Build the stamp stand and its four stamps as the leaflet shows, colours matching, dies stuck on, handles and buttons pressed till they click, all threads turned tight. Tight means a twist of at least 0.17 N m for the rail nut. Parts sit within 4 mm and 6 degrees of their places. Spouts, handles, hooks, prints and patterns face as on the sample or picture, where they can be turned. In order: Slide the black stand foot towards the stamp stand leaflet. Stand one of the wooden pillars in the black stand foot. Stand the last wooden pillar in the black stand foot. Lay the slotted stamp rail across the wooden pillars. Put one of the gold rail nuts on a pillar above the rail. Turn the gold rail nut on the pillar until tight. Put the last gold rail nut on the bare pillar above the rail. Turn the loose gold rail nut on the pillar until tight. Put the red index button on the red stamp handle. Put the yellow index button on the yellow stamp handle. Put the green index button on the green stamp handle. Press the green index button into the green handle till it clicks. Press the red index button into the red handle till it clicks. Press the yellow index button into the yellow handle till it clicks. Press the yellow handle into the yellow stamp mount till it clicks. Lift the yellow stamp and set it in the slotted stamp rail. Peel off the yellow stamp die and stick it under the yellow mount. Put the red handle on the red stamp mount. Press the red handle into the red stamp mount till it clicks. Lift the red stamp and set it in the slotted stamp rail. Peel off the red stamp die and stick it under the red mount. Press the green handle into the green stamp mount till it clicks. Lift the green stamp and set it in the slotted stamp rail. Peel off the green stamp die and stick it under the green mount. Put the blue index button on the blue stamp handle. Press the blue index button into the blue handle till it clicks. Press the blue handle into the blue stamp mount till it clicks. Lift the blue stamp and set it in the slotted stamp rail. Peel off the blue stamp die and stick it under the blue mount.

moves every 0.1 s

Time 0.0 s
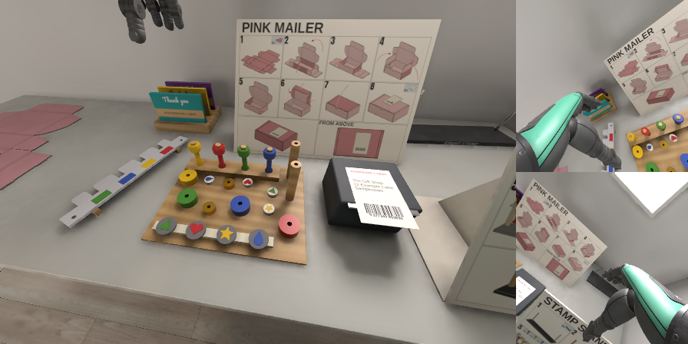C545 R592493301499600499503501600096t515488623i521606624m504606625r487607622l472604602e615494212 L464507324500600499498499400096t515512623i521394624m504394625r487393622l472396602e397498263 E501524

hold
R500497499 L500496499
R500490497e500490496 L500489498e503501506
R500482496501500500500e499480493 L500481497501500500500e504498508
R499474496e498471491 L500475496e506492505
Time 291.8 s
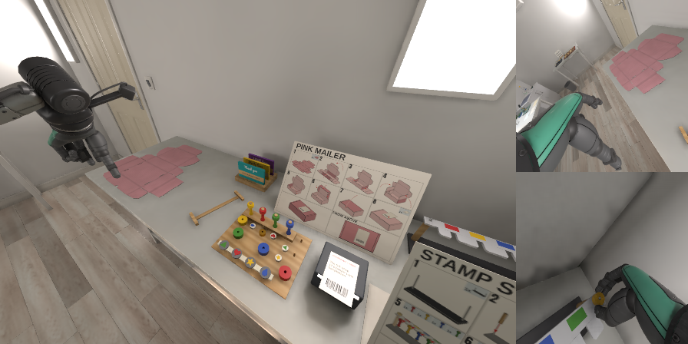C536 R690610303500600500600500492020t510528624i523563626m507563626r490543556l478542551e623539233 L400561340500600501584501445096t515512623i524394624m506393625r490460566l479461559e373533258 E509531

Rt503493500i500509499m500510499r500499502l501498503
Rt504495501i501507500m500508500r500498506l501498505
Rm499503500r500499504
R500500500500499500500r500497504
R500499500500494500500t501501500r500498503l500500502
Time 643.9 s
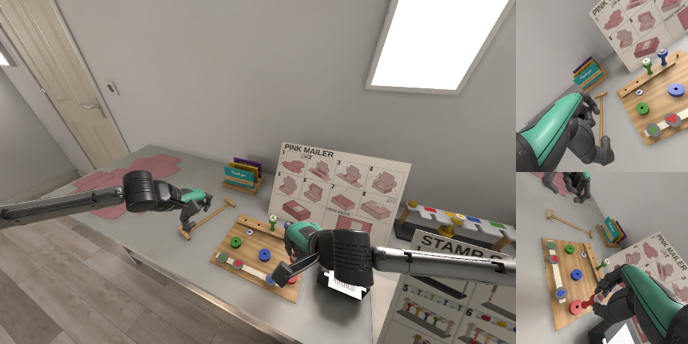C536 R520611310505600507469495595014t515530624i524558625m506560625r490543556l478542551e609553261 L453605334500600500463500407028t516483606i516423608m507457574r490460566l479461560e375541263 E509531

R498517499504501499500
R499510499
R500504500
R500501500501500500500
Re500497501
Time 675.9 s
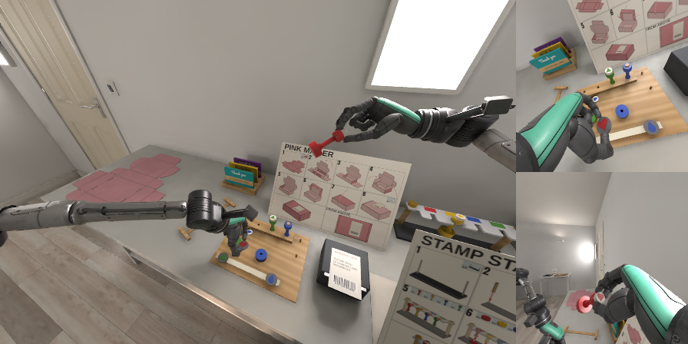C536 R546541342414551490457439566014t516532624i524561625m504561625r490543556l478542551e614553253 L485619321520593470479474406018t517476607i517433608m507455563r490457556l478459551e391548285 E509531

L506484507485491492500
L506484506485491492500
L506484506485491492500
Rt499518494 L506484506485492492500
L506484506486492492500
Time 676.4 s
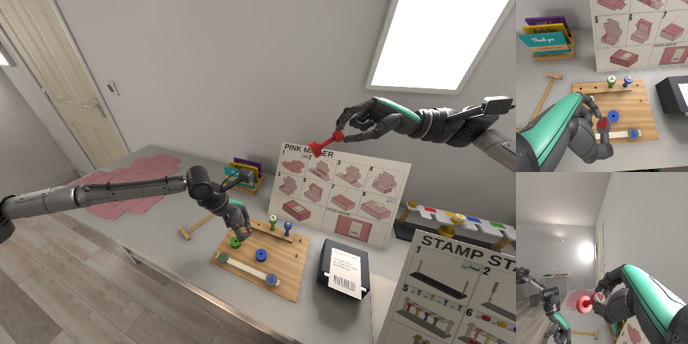C536 R546541342414551490457439566014t515532624i524561625m504561625r490543556l478542551e614553253 L489610324538578451488451413018t517476607i517433608m507455563r490457556l478459551e392546287 E509531

L507485506486491492500
L507485505485491492500
L506485505485491492500
L506484506485491492500
L506485505485492492500
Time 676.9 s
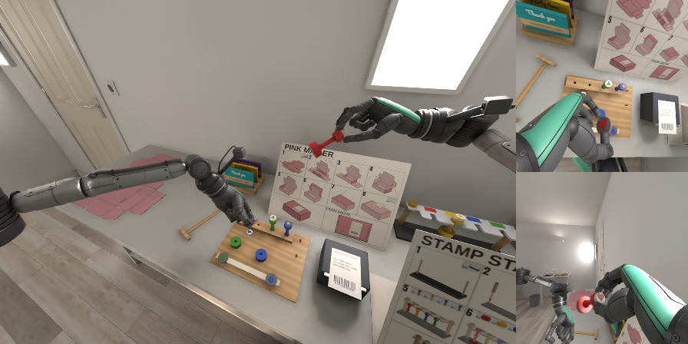C536 R546541342414551490457439566014t514532624i524560625m504561625r490543556l478542551e614553253 L493601327557557441493431428018t517476607i517433608m507455563r490457556l478459551e394547288 E509531

L506485505485492492500
L506486505485491492500
L506486505485491492500e502500502
L506485505486491492500
L506485505486491492500
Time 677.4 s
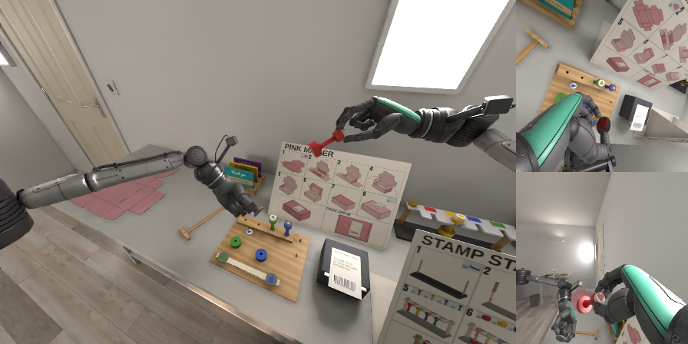C536 R546540342414551490457439566014t514532624i524560625m504561625r490543556l478542551e614553253 L497593329573531439493415447018t517476607i517433608m507455563r490457556l478459551e395548289 E509531

L505489503489493494500
L503494501494497497500
hold
hold
hold
L502494502494496496500
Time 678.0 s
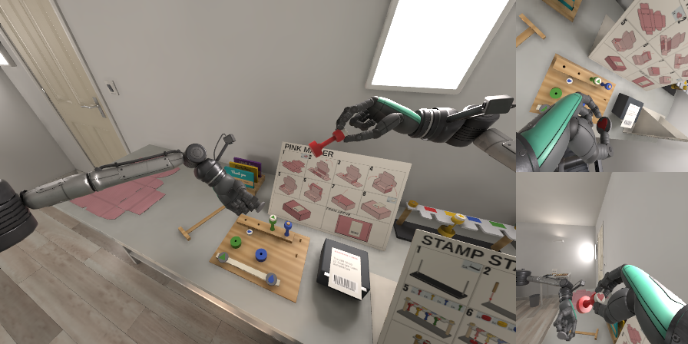C536 R546540342414551490457439566014t514532624i524560625m504561625r490543556l478542551e614553253 L498590330577523441491412454018t517476607i517433608m507455563r490457556l478459551e395549289 E509531

L505488503488493493500
L506486504485491492500
L507485504485491492500
L507485504486491492500
L507485504486492492500
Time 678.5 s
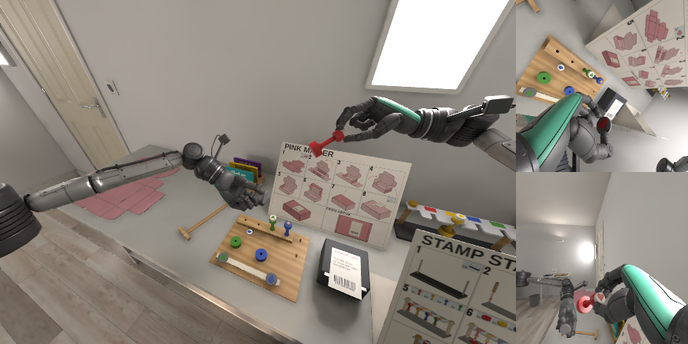C536 R546540342414551490457439566014t514532624i524560625m504561625r490543556l478542551e614553253 L502583332587499450484405475018t517476607i517433608m507455563r490457556l478459551e396551289 E509531

L506486503485492492500
L507486503485491492500
L507485503485491492500
L507485503485491492500
L507485503485491492500t498497498i501505499
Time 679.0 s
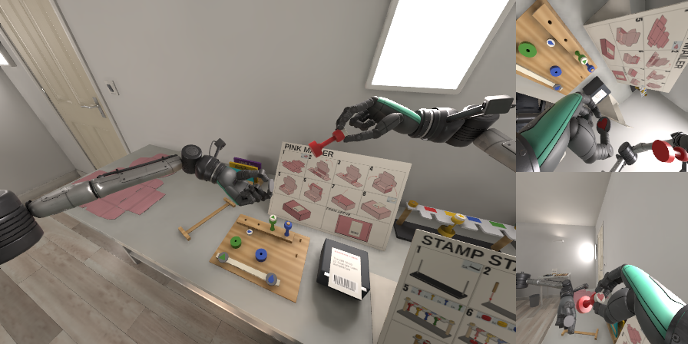C536 R546540342414551490457439566014t514532624i524560625m504561625r490543556l478542551e614553253 L506574335591475468473404498018t517476607i517433608m507455563r490457556l478459551e395554288 E509531

L508485502485491492500
L508485502485491492500
L508485503486491492500e500512495
Rt499517494m501486492 L508485503486492492500e500516494
L508485502486492492500e501515494
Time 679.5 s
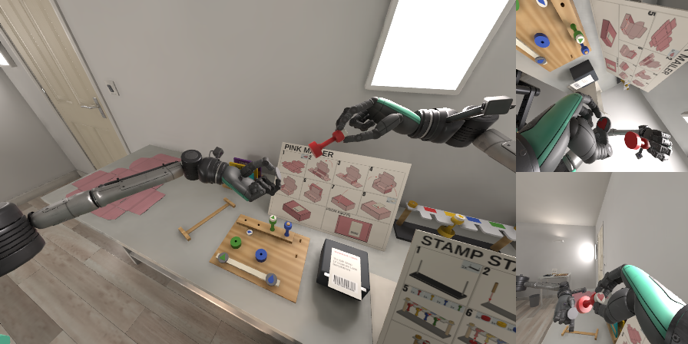C536 R546541342414551490457439566014t514532624i524560624m505561625r490543556l478542551e614553253 L510566337590457492459410517017t516475607i517432609m507455563r490457556l478459551e395559286 E509532

L507487502487492493500e500514494
L505488501489493494500e501512495
Rt503518494i498495498 L504492500492496496500e501510496
L502494501496497497500e502507498
Lt500498498i501507497
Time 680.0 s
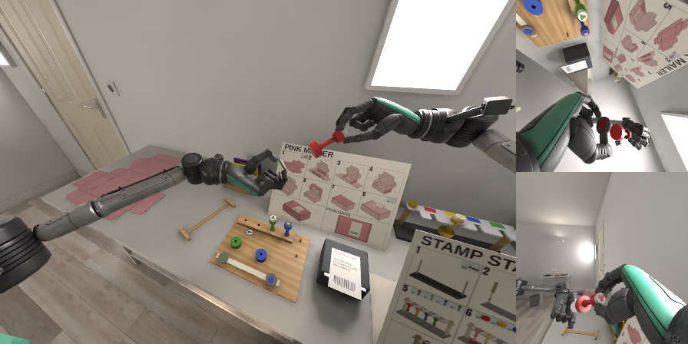C536 R546541342414551490457439566014t512531624i523560624m506561625r490543556l478542551e614553253 L512560339586449509449418527017t516475607i517432609m507455563r490457556l478459551e395564284 E509531

L501500499
hold
hold
Rt504519494
hold
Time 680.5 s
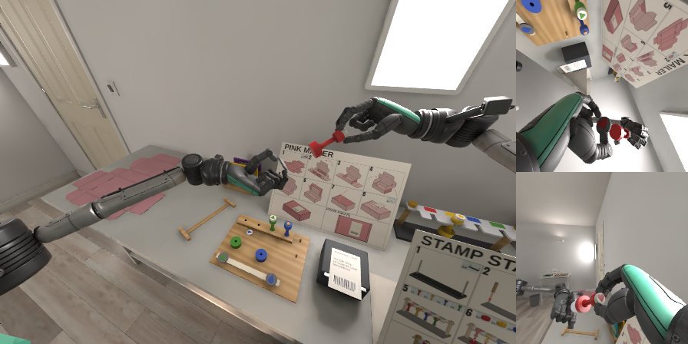C536 R546541342414551490457439566014t512531624i523560624m506561625r490543556l478542551e614553253 L513560339585449510448419527017t516475606i517432609m507455563r490457556l478459551e395565284 E509531

hold
hold
hold
L504497499499500501500t499499499i501506498
L510493498498499502500i501505498m500501501r500500501l500500501e504499504
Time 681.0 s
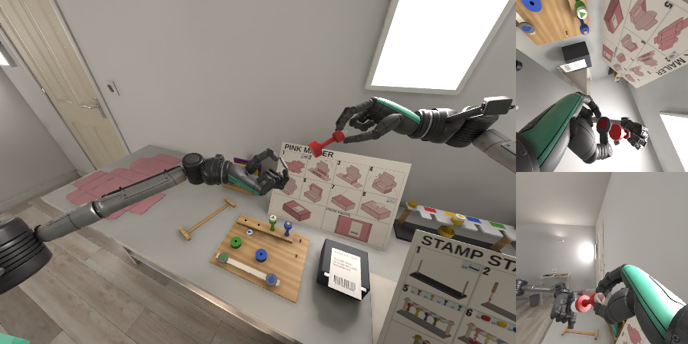C536 R546541342414551490457439566015t513531624i523560624m506561625r490543556l478542551e614553253 L514559339586450510449419527017t516476606i517432609m507455563r490457556l478459551e396564284 E509531

L520487496496498504500m500501502e508497509
L528484495495497505500t500499499m500501502r500501502l501500502e511490514
L529483496496497505500t500500499m500500502r500501502l501501502
L524485498497498503500i501504498m500500502r500501502
L518489500498499502500
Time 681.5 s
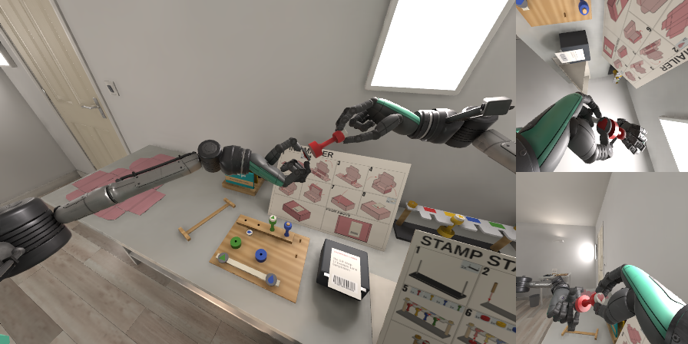C536 R546541342414551490457439566015t513531624i523560624m506561625r490543556l478542551e613553253 L527552337588456517453417531018t516477606i518433608m507456566r490458559l478459553e401560291 E509531

L512492501m500500502r500500501l500500501
Rt504519494i499494499 L508495501i500503499
L506496501r500500501
L505496501
hold
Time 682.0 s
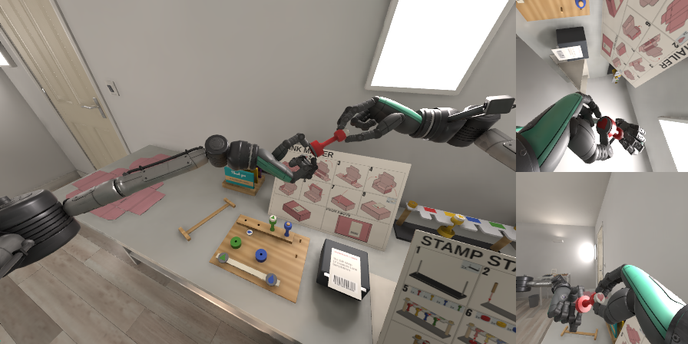C536 R547540343414551491457439566015t514531624i523561625m506561625r490543556l478542551e614553253 L530551338589457518454417531018t516477606i518433607m507456567r490458560l478459554e404558293 E509531

hold
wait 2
L499500498i500502500m500501501l501500501
L496501498r500501501l501501501
L494502498t500500501m500500502r500501502l501501502
L494502499m500500502
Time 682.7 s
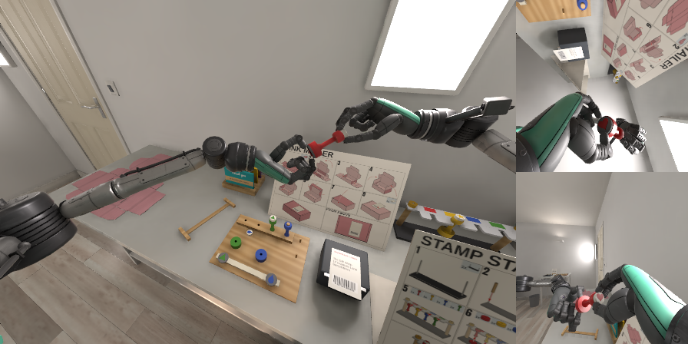C536 R546541342414551490457439566015t516531624i523561625m506561625r490543556l478542551e614553253 L528551338589457517454417531017t516477606i517433608m507456569r490459561l479460556e403558292 E509531

Lt500501500
Lt501499500i500502500m500500501r500500501l500500501
Rt500519494i499492497 Li500501500m500500501r500500501
Lt501495500i500504500m500500504r500501504l500500503
Lt501495500i501505500
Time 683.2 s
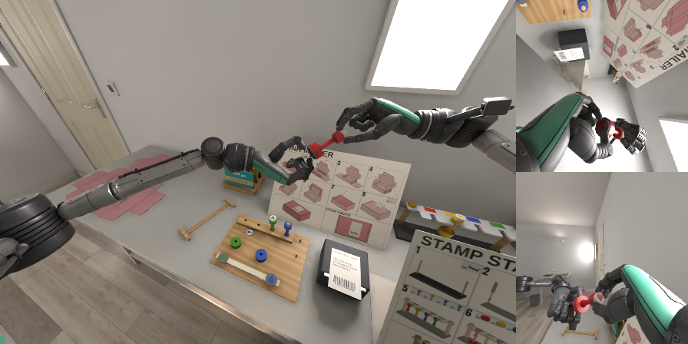C536 R546541342414551490457439566014t516531624i523561625m506559624r490543556l478542551e614553253 L528552338589457517454417531012t517474607i518437608m507457573r490460565l478461558e402559292 E509531

Lt501495500
Lt500496500i500505500
Lt500497500i500505500
Lt500497500i501505500
Lt500496500i501505500
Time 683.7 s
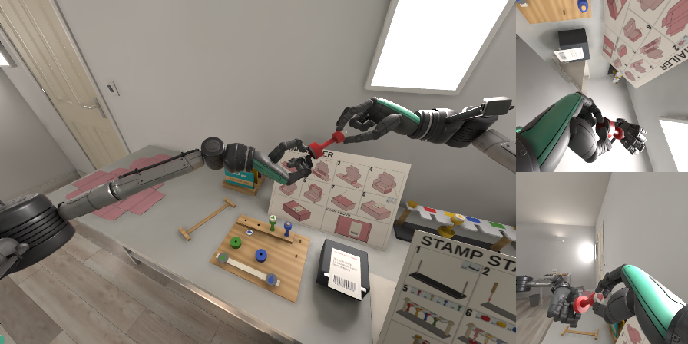C536 R546541342414551490457439566014t516531624i523561625m506559624r490543556l478542551e614553253 L528552338589457517454417531002t518468607i519445608m507456574r490460566l478461559e402559292 E509531

Rt500519494m500488495 Lt500496500i501505500
Lt500496500
Lt500496500i500502500
Lt500496500
Lt500496500
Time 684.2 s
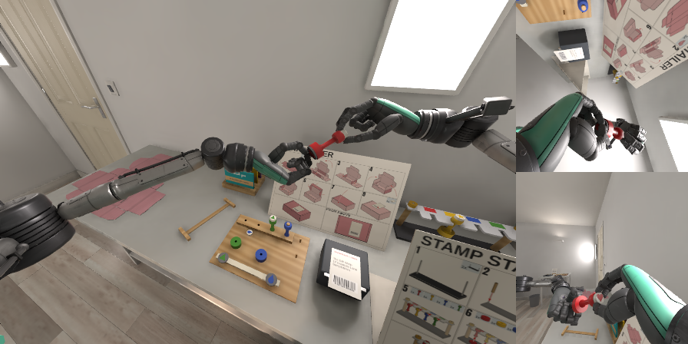C536 R546541342414551490457439566014t515531624i523560625m507560624r490543556l478542551e614553253 L528552338589457517454417531000t518462607i519449608m507456574r490460566l478461559e402559292 E509531

Lt500495500
Lt500499499i500501499
Lt500499499m500500499r500499499l500500499
L499500499
L494503498t500504500i499496500
L487507498t499511501i498486500m499500501l501500501
